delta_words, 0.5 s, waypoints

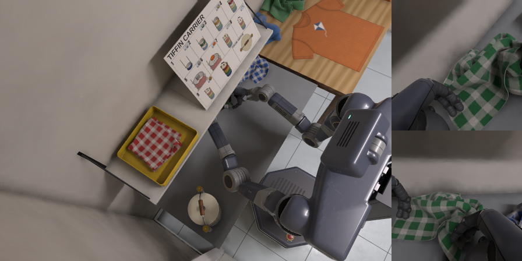R 7 1448 675, -45 85 -27, -52 0 86, 31, tips 15 24 124, 24 70 125, 6 70 125, -10 40 66, -21 39 59. L -123 1456 621, 10 99 6, 52 -1 -86, 31, tips 15 -24 124, 24 -70 125, 7 -69 125, -10 -40 66, -21 -39 59. Base. Camera 1484, -12 93 34, 99 13 0

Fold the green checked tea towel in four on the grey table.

R down 17 away 1 tipaway 0 open 1t500500500i500500500m500500500r500500500l500500500 L down 14 tipaway 0 open 1t500500501i500500500m500501500r500500500l501500500 B500500500
